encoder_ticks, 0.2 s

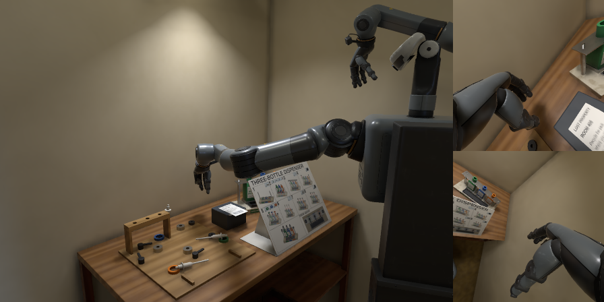R joints 143 31 -81 63 -69 104 -149, 387 117 641, -7 -39 -92, 89 39 -23, 96, tips 17 -13 122, 29 106 123, 6 107 125, -18 107 121. L joints -38 68 33 84 73 -49 12, 321 764 156, 1 -9 -100, -79 -61 5, 43, tips 17 -17 124, 26 -76 125, 6 -77 125, -13 -40 67. Torso joints 741. Base. Camera -967 267 653, 93 29 -23, 29 -96 -1
3676,2396,1129,2760,1265,3235,355,96,17,-13,122,29,106,123,6,107,125,-18,107,121,1613,2819,2420,3007,2884,1487,2186,43,17,-17,124,26,-76,125,6,-77,125,-13,-40,67,741,0,0,2048

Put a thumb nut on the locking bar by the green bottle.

3675,2396,1128,2760,1265,3234,355,96,17,-13,122,29,106,124,6,107,125,-18,107,121,1546,2800,2460,2989,2891,1520,2147,43,17,-17,124,26,-76,125,6,-77,125,-13,-40,67,741,0,0,2048
